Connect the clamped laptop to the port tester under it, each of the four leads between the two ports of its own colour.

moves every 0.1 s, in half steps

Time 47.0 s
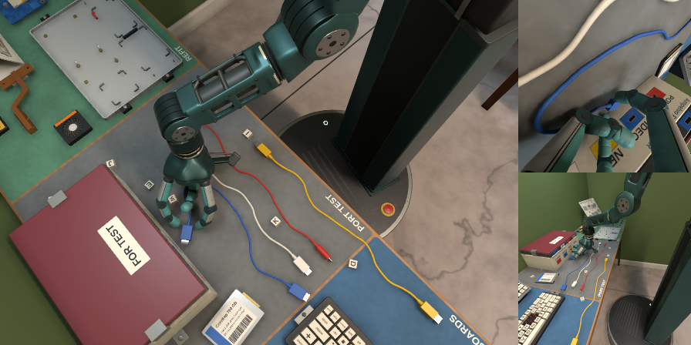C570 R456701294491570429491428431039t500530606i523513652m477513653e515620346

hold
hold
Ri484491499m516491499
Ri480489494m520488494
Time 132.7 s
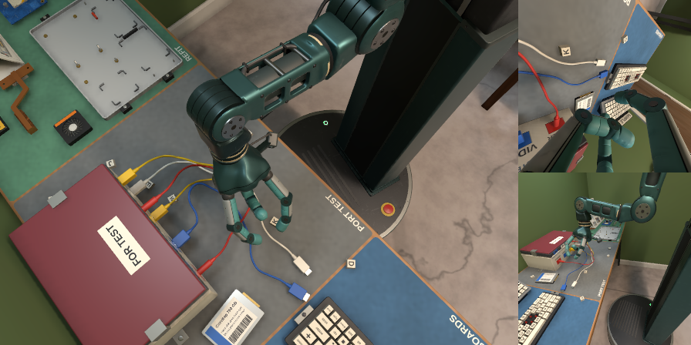C570 R495673283535567434531426441037t500529607i523513652m478513653e532624351

R563578460502456501500
R539584475502472501500
R518570489502486501500
R505548496
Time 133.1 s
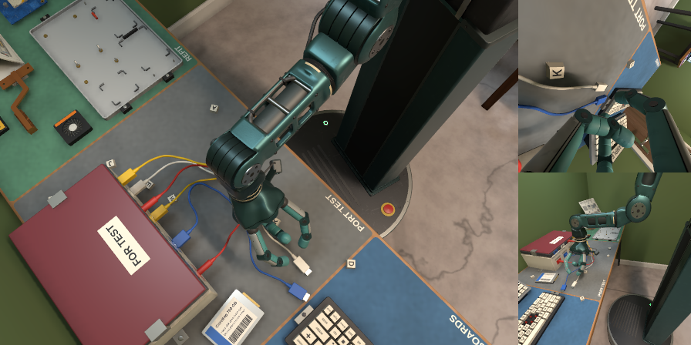C570 R505689277549568446545427449037t500529607i523513652m478513653e529623346

R500524500499500502500
hold
hold
hold
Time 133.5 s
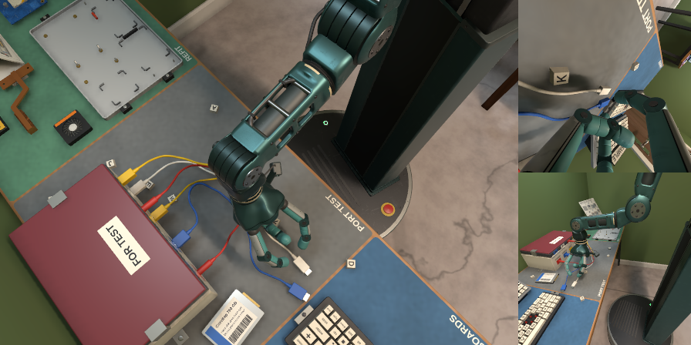C570 R505692277549568445546427450037t500529607i523513652m478513653e529623346

R509514494
R517526488
R514534488
R508534493
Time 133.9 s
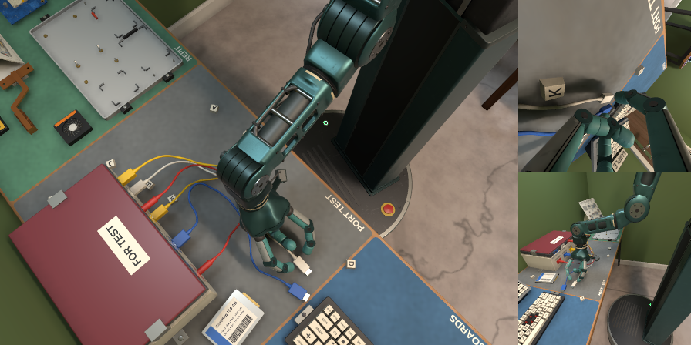C570 R508698275549568446546427449037t500529607i523513652m478513653e529623345

R501528498
R500518500
hold
R500502500
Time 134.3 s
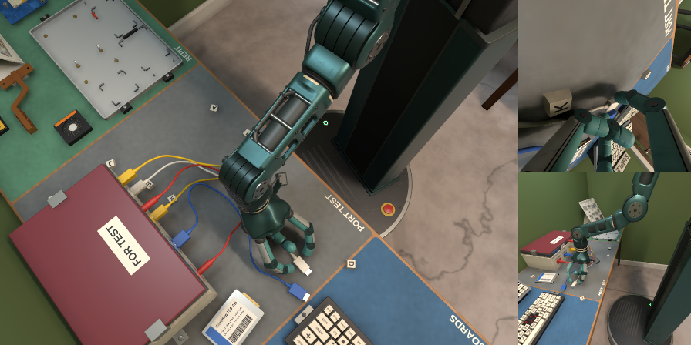C570 R508701275549568445546427450037t500529607i523513652m478513653e528623343

hold
hold
Ri491495500m509495500
Ri478487491m522487491
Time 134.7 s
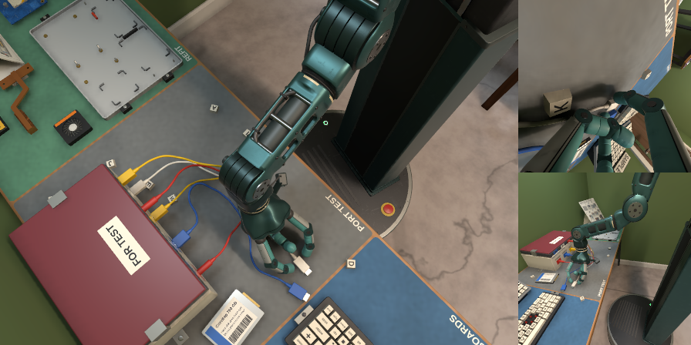C570 R508701275549568445546427449031t500529607i519511653m482511653e528623343

Ri478487490m523487490
Ri477486485m524486484
Ri476486482m525486482
hold
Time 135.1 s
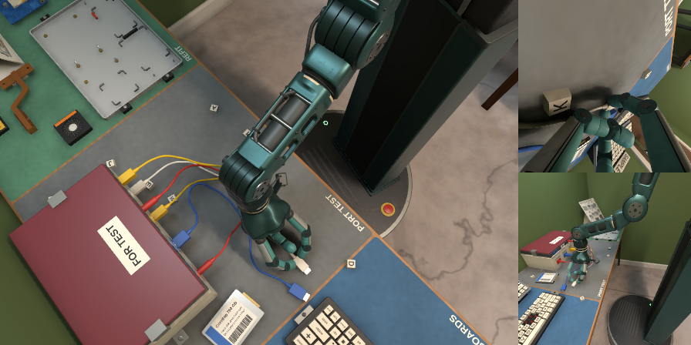C570 R508701275549568445546427450024t500529607i513508651m486508651e528623343

Rm524486483
hold
hold
R499478502501506498500
R496450505501514498500
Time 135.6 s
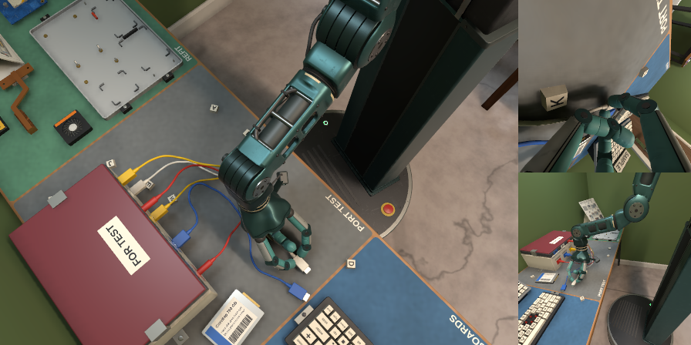C570 R508698275547568444544427448024t500529607i513507650m486508651e528623344

R490422510500526500500
R481410518500540500500
R468418526500554500500
R459438531500562500500
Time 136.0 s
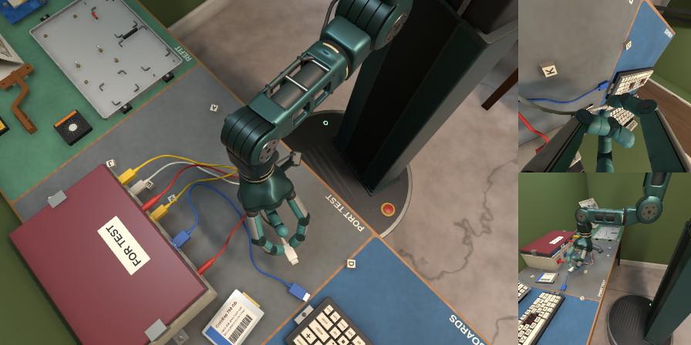C570 R502681279527569432525427436024t500529607i513507650m486508651e536624353

R452460534500566500500
R449476531498566499500
R449486531498566499500
R447490533500566500500
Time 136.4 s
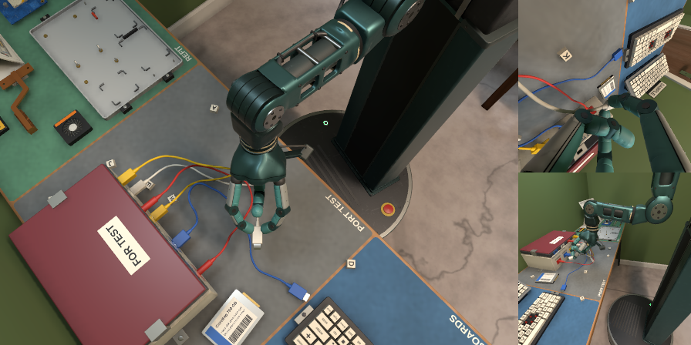C570 R490676286492568427492427432024t500529607i513507650m486508651e542624359

R446490532500566500500
R442492526500566500500
R437494520500564500500
R433498512500562500500
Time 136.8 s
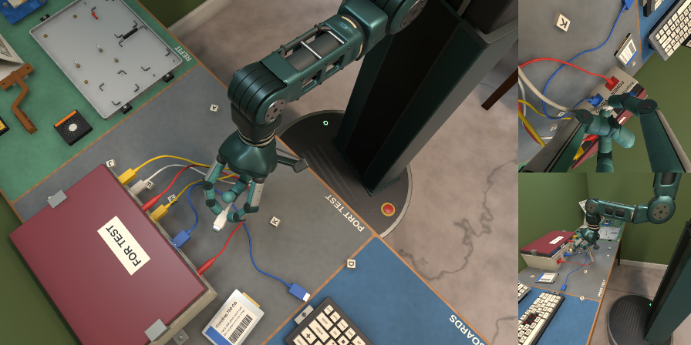C570 R477674292460568439462427444024t500529607i513507650m486508651e544624360

R428502498502554501500
R432506483502542501500
R444508478500524500500
R463506479500510500500
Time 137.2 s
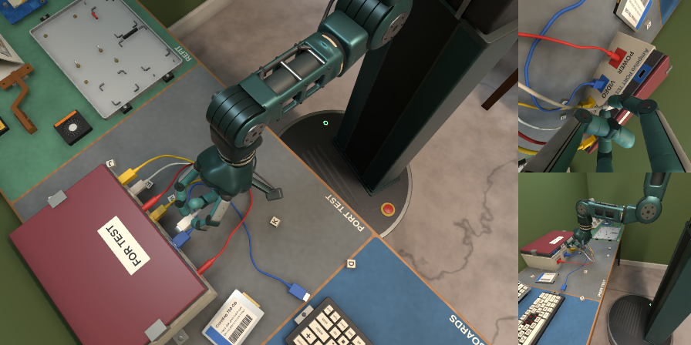C570 R463676289445568452449427455024t500529607i513507650m486508651e536624354

R481504488
hold
hold
hold
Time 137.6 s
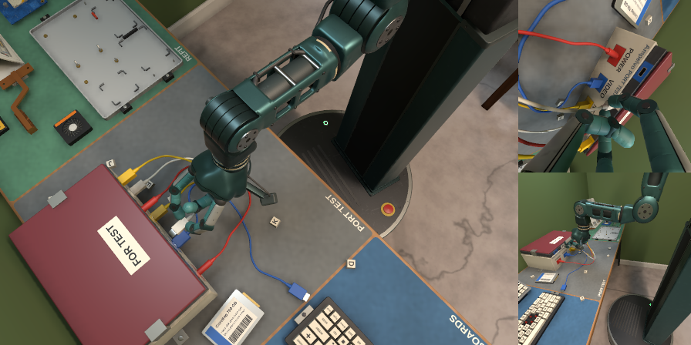C570 R462676288445568452449427455024t500529607i513507650m486508651e534624352

hold
hold
hold
hold
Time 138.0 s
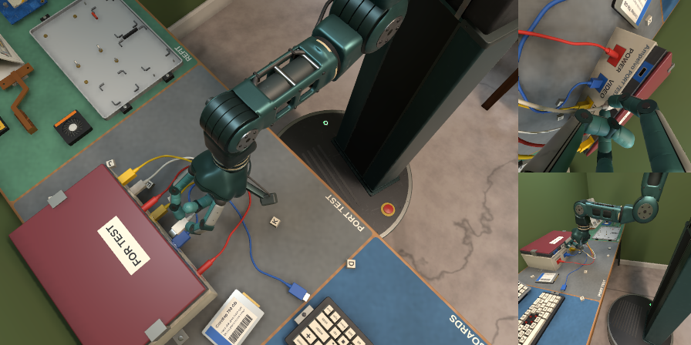C570 R462676288445568452449427455024t500529607i513507650m486508651e534624352

R496498495
R491498488
R490498487
R492500491
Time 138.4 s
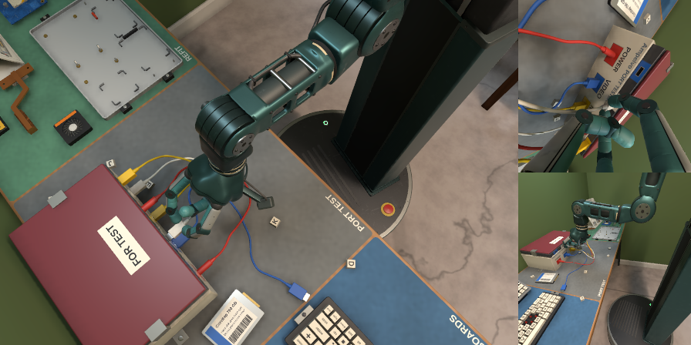C570 R460676286445568452449427455023t500529607i513507650m486508651e532624350

R495500496
R494498498
R491500498
R490500500
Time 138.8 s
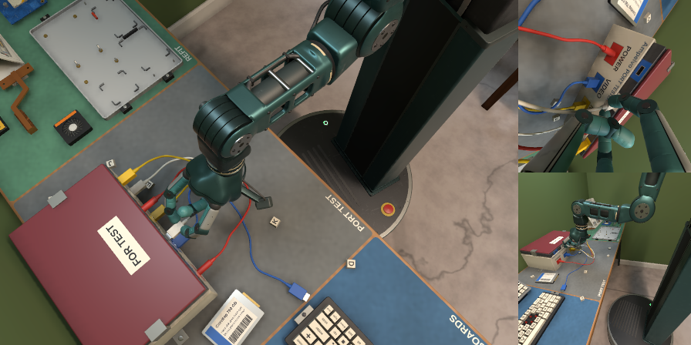C570 R460676286445568452449427455024t500529607i513507650m486508651e531624350

R491500496
R493500490
R491500488
R490500487
